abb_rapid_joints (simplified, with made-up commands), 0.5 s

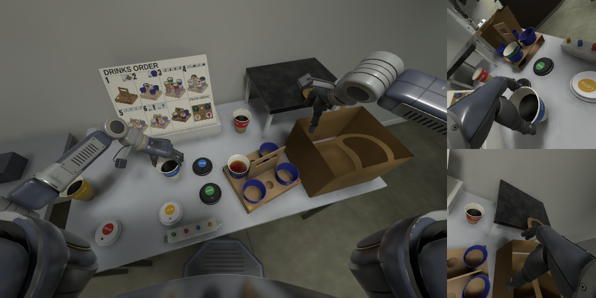R joints 67 99 -87 109 68 -70 60, 502 -279 322, -1 0 -100, 98 -20 -1, 96, tips 15 -12 123, 23 106 124, 6 106 126, -10 40 66, -21 39 59. L joints 66 61 -94 85 96 -69 -71, 441 223 114, 0 1 -100, -11 99 1, 81, tips 15 3 125, 24 -93 125, 6 -93 125, -10 -40 61, -21 -40 55. Torso joints 671. Base. Head 0 56. Camera 105 0 720, 56 0 -83, 0 -100 0
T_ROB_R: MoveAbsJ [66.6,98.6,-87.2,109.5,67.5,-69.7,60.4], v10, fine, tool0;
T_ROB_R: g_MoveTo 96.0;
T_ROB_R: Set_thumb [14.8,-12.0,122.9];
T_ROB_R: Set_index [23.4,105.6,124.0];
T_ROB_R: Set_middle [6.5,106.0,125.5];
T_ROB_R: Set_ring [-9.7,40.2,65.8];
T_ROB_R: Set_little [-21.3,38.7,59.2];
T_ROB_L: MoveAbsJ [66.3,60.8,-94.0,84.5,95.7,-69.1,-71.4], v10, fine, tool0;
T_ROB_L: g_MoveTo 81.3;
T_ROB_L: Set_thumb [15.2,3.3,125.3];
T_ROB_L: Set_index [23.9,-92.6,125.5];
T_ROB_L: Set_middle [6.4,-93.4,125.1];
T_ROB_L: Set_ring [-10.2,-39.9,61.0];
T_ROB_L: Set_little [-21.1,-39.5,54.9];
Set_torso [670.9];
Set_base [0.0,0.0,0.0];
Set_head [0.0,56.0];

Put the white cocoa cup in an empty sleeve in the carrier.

T_ROB_R: MoveAbsJ [66.6,98.5,-87.3,109.5,67.4,-69.6,60.4], v10, fine, tool0;
T_ROB_R: Set_thumb [14.6,-12.6,123.1];
T_ROB_R: Set_index [23.2,105.7,124.3];
T_ROB_R: Set_middle [6.4,106.0,125.5];
T_ROB_R: Set_ring [-9.8,40.1,65.8];
T_ROB_R: Set_little [-20.8,38.7,58.9];
T_ROB_L: MoveAbsJ [60.2,68.3,-87.8,93.2,97.2,-70.0,-54.0], v200, fine, tool0;
T_ROB_L: g_MoveTo 66.9;
T_ROB_L: Set_thumb [15.4,-13.7,127.2];
T_ROB_L: Set_index [23.4,-83.1,126.6];
T_ROB_L: Set_middle [6.4,-83.6,125.0];
T_ROB_L: Set_ring [-10.1,-41.2,56.9];
T_ROB_L: Set_little [-21.4,-40.9,51.7];
Set_base [0.1,0.0,0.0];
